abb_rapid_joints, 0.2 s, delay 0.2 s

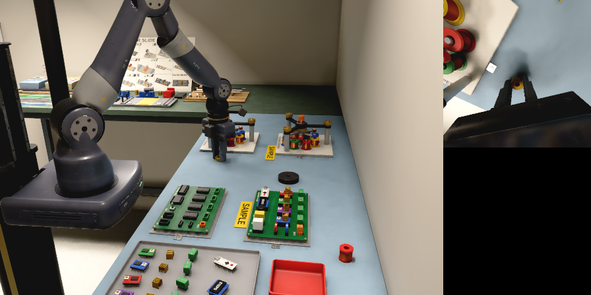R joints -42 42 96 0 42 -6, 377 283 15, 0 0 -100, 74 -67 0, 25. Torso joints 512. Base. Camera 570 -952 540, -14 92 -37, 99 14 -3
MoveAbsJ [-41.8,41.9,96.0,-0.1,41.9,-6.3], vmax, fine, tool0;
g_MoveTo 24.6;
Set_torso [512.3];
Set_base [0.0,0.0,0.0];

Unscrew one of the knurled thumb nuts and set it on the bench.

MoveAbsJ [-41.8,41.9,96.1,-0.2,41.9,-6.2], vmax, fine, tool0;
g_MoveTo 39.6;
Set_base [0.0,0.1,0.0];
